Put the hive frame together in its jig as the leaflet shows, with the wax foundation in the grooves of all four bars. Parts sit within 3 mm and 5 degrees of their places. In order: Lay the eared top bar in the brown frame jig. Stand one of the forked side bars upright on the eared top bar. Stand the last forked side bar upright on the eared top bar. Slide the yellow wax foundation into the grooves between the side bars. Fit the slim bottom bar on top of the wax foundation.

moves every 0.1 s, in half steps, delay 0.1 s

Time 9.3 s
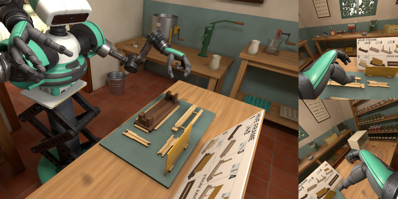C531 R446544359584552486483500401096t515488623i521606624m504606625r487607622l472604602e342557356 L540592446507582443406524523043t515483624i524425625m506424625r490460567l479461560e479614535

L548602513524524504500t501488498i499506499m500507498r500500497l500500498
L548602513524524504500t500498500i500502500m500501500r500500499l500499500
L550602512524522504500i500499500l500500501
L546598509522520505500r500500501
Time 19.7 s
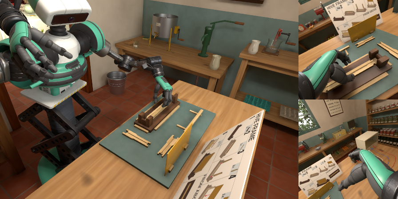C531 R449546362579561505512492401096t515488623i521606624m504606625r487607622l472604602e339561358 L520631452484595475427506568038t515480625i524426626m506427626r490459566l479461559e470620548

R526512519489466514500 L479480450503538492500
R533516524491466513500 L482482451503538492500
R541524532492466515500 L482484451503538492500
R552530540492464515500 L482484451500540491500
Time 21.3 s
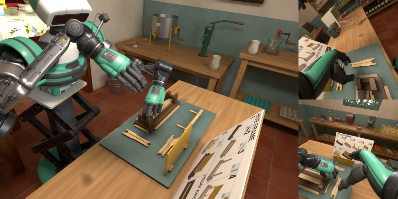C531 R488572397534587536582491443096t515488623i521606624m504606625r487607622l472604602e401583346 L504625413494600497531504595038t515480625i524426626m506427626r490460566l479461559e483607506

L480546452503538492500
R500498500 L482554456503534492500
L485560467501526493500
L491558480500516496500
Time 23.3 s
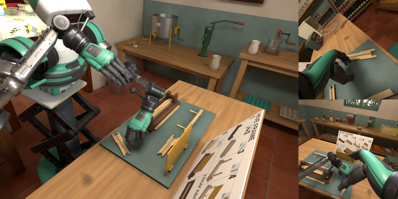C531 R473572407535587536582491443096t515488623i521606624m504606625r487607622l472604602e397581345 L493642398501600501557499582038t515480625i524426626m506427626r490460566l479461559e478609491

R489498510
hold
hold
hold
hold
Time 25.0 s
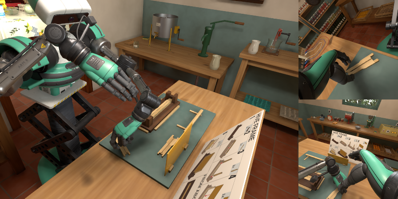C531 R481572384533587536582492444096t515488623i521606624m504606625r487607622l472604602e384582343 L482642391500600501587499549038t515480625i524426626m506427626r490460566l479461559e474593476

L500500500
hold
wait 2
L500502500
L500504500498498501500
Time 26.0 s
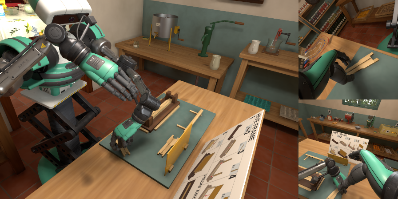C531 R481572384533587536582492444096t515488623i521606624m504606625r487607622l472604602e384582343 L482645390500600500587500549038t515480625i524426626m506427626r490460566l479461559e475593476

L500510500e500496500
L500510500e502496499
L498510501e502498499
L500510500e500498500
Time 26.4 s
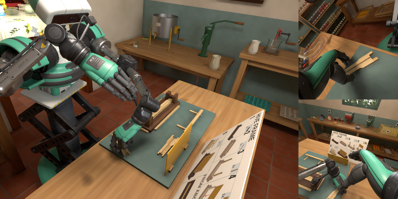C531 R481572384533587536582492444096t515488623i521606624m504606625r487607622l472604602e384582343 L482647390500600500587500549038t515480625i524426626m506427626r490460566l479461559e475593476

L500510500e499498498
L500510500e499498498
L500508500e499498498
L500500500e500502500
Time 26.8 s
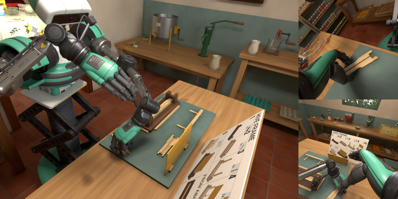C531 R481572384534587536582492444096t515488623i521606624m504606625r487607622l472604602e384582343 L482648390500600500587500549038t515480625i524426626m506427626r490460566l479461559e475592476

hold
Lt501500500
hold
hold
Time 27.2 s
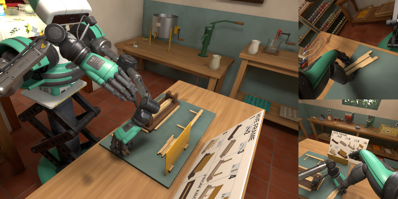C531 R481572384533587536582492444096t515488623i521606624m504606625r487607622l472604602e384582343 L482648390500600500587500549038t515480625i524426626m506427626r490460566l479461559e475592476

hold
Lt500495500i500506500m500505500
hold
Lt500494500i500506500m500506500
Lt500494500i500506500m500506500
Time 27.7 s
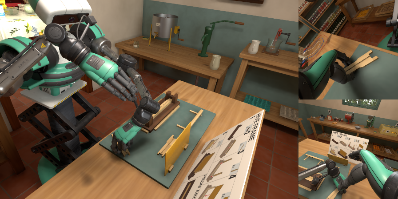C531 R481572384533587536582492444096t515488623i521606624m504606625r487607622l472604602e384582343 L482648390500600500587500549030t515477625i524432626m506432626r490460566l479461559e475592476

Lt500494500i500506500m501506500
Lt500494500i500506500m501506500
Lt500497499i500502499m500501499
Lt500492498i500504499m500503499r500500499
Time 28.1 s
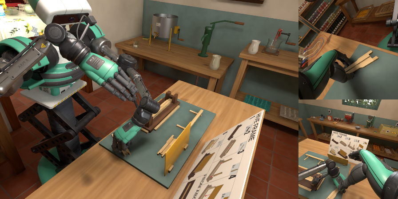C531 R481572384533587536582492444096t515488623i521606624m504606625r487607622l472604602e384582343 L482648390500600500587500549024t515475625i524436626m507436626r490460566l479461559e475592476

Lt501486496i499506498m499505497r500500497l500500498
Lt502482495i499508498m499507497
R503500507 L500492500r500500497l501500497
R514500525 L500472500m500508497r500500497e509480505
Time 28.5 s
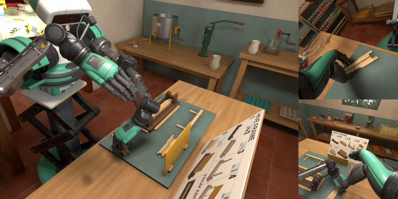C531 R481572384534587536582492444096t515488623i521606624m504606625r487607622l472604602e385582343 L482648390500600500587500549022t515473624i524436626m506436625r490460563l479461557e475592476

R524500542 L509452500i499509497l501499498e510466507
R531498552 L529444500500496496500t501484496r500500497l500500498
R529500548 L553444500500492491500
R521500536 L575444505500488485500r500499497l500500498
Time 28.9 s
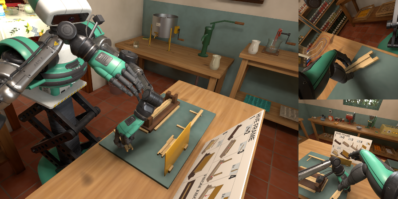C531 R486572393533587536582492444096t515488623i521606624m504606625r487607622l472604602e397584345 L488637390503600500586497551022t515474625i524437626m507436625r490460560l479460554e476585476

R513500523 L584446518500484480500
L576450544499478474500i498508498r500499498l500499498
L564452567497476470500
L553456581497476470500t502483496r500499498l500499498
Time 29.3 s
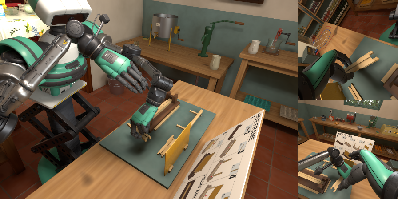C531 R488572396534587536582492444096t515488623i521606624m504606625r487607622l472604602e401584346 L504627398520598501576484563022t515474625i524437626m507436625r490459558l478459552e485579488

L547458582497476470500
L543462582500476471500
L544460581500476471500r499498499l500499500
L544462581500476471500e511466590
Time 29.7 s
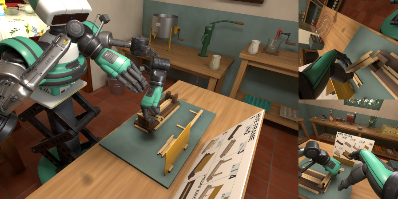C531 R488572396534587536582492444096t515488623i521606624m504606625r487607622l472604602e401584346 L515619415540591505559470575022t515473625i524436626m507436625r490458556l478459551e492574509

L544462581499474470500
L545462583499474470500
L547462582499476470500
L548462579500476471500
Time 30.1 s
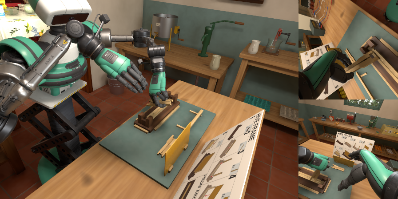C531 R488572396534587536582492444096t515488623i521606624m504606625r487607622l472604602e401584346 L525611433558581512536461585022t515473625i524436626m507436625r489457556l478458551e492569527

L546464580500476471500
L545466578500474471500e485480562
L541468574499474470500e484482556
L532474564499476470500e485488544
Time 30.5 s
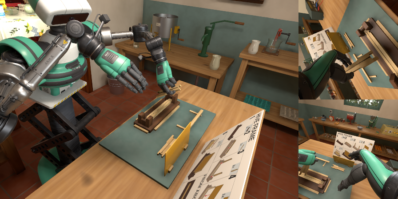C531 R488572396534587536582492444096t515488623i521606624m504606625r487607622l472604602e401584346 L535603449570567523512457590022t515473625i524436626m507436625r489457556l478458551e489565540

L524486555500476471500
L519490546500474471500
L512500541500474471500
L507502534499476470500
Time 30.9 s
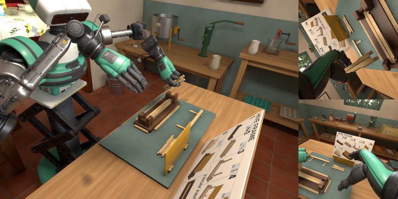C531 R488572396533587536582492444096t515488623i521606624m504606625r487607622l472604602e401584346 L540601460578552536487458590022t515473625i524436626m507436625r489457556l478458551e487565546

L501506530499476470500
L498508525499474470500
L498512523499474470500
L494514520499476470500
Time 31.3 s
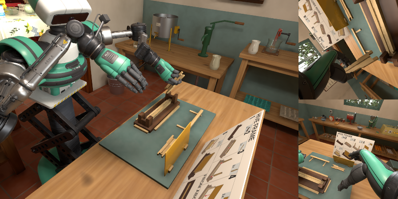C531 R488572396534587536582492444096t515488623i521606624m504606625r487607622l472604602e401584346 L540602466580535549463465586022t515473625i524436626m507436625r489457556l478458551e487567546

L493516519500476471500
L492518517500474471500e512510468
L490518516499474470500
L489518514499474470500
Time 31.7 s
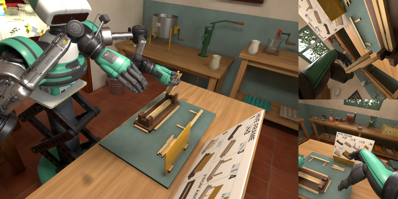C531 R488572396534587536582492444096t515488623i521606624m504606625r487607622l472604602e401584346 L538604470575519563442476577022t515473625i524436626m507436625r489457556l478458551e489570541

L492518515500474471500
L492518517500474471500
L492522517500476471500
L493532514499478474500e507516455
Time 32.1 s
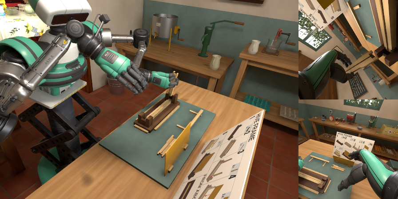C531 R488572396534587536582492444096t515488623i521606624m504606625r487607622l472604602e401584346 L536608474565505575425491566022t515473625i524436626m507436625r489457556l478458551e491575533

L493536510499482478500e507498448
L495532504500488487500e506482455
L498524501499496494500e503480468
L499512503
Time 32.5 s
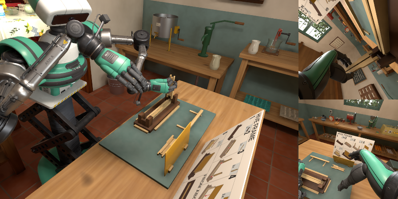C531 R488572396533587536582492444096t515488623i521606624m504606625r487607622l472604602e401584346 L535614476559498581419500559022t515473625i524436626m507436625r489457556l478458551e492573524

R499498503 L501502502500500500500
hold
hold
hold
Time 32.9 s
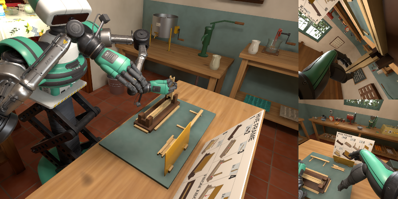C531 R488572397534587536582492444096t515488623i521606624m504606625r487607622l472604602e401584346 L536615476559498581419500559022t515473625i524436626m507436625r489457556l478458551e492573524

L503504507499496503500
L506508513499492503500
L506510513
L503510505501498502500
hold
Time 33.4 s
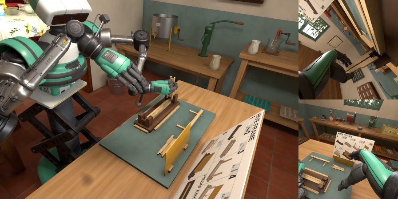C531 R488572397534587536582492444096t515488623i521606624m504606625r487607622l472604602e401584346 L536616478556499583417499556022t515473625i524436626m507436625r489457556l478458551e492574525

L499502498500500500500
hold
hold
hold
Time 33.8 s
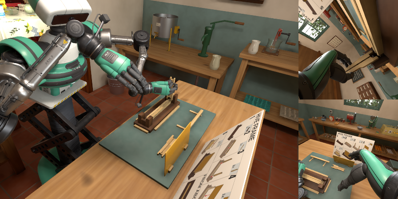C531 R488572396534587536582492444096t515488623i521606624m504606625r487607622l472604602e401584346 L536617478556499583417498556022t515473625i524436626m507436625r489457556l478458551e492574524

L501500502
L502500504499500498500
L503504505
L502508504
L500510500
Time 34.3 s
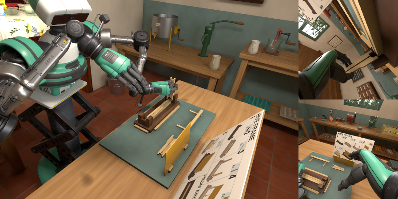C531 R488572396534587536582492444096t515488623i521606624m504606625r487607622l472604602e401584346 L537618479556499583417499556022t515473625i524436626m507436625r489457556l478458551e492575525

L499510498
L500512500
L500512500
L500510500
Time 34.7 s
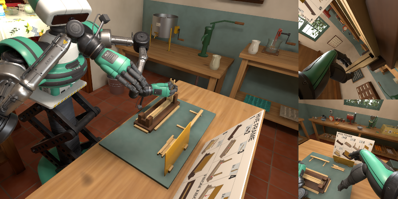C531 R488572396534587536582492444096t515488623i521606624m504606625r487607622l472604602e401584346 L537621478556499583417499556022t515473625i524437626m507436625r489457556l478458551e492576524

L498510501
L499512503
L501512502t502484496i499509497m499507498
L500508500
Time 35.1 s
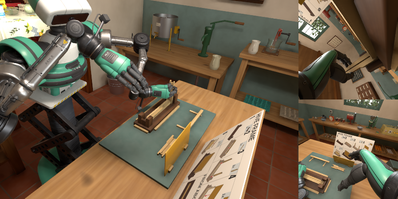C531 R488572396534587536582492444096t515488623i521606624m504606625r487607622l472604602e401584346 L537623478556499583417499556022t515474625i524437626m506436625r489457556l478458551e492578524

L498498501
hold
L501498502
hold
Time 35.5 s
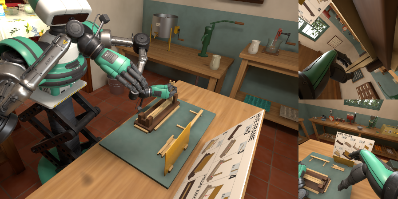C531 R488572396533587536582492444096t515488623i521606624m504606625r487607622l472604602e401584346 L537622478556499583417499556022t515474625i524437626m506437626r489457556l478458551e492578524

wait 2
L500500500t502490498i499505499m500504499
L499500498t500498500i500501500m500501500
Lt500501500i500499500m500499500
Lt500501500i500499500m500498500
Lt500502500i500498500m500498500
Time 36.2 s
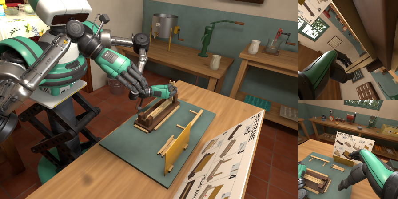C531 R488572396534587536582492444096t515488623i521606624m504606625r487607622l472604602e401584346 L537622478556499583417499556025t515476625i524435626m506435626r489457556l478458551e492578523

Lt500502500i500497500m500497500
Lt500506499i500492499m500492499r500501502l500501502
Lt500505499i500492499m500492499r500501504l500501503
L500498500t500503500i500494500r501503505l501502505
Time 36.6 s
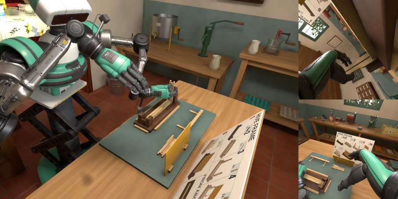C531 R488572396534587536582492444096t515488623i521606624m504606625r487607622l472604602e401584346 L537623478556499583417499556037t515480624i524429625m506428625r490458558l478459553e492578523

Lr500501506l501501503
Lt500499500r500500504
Lr500499503l501501503
Lr500500502
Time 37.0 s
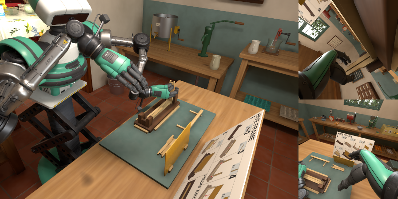C531 R488572396534587536582492444096t515488623i521606624m504606625r487607622l472604602e401584346 L537622478556499583417499556039t515480624i524426626m506426625r490459563l478460556e492578523

Lr500500502
L492496488t500501500l500500502e501468473
L481488474r500501501e499436436
L480470457495500503500e496434440
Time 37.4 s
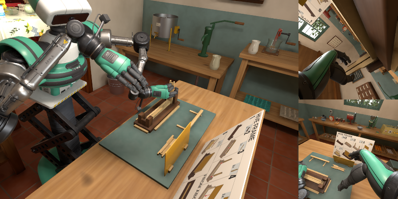C531 R488572397534587536582492444096t515488623i521606624m504606625r487607622l472604602e401584346 L535621476556499583417500556040t515481624i524426626m506426625r490459566l479461559e492571518

L487454449489502510500e495456469
L500442443481504516500e496466495
L509436443474504519500e496470502
L511452439468504522500e497482499
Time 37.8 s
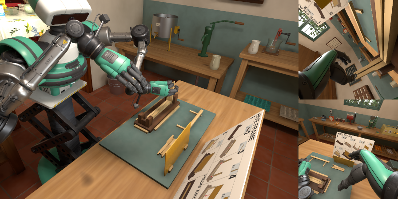C531 R488572397533587536582492444096t515488623i521606624m504606625r487607622l472604602e401584346 L534611465557514581418499557040t515481624i524426626m506426625r490460566l479461560e491563514

L512478437467504524500
L507510435469504523500
L504538437469504523500
L501550436468504522500
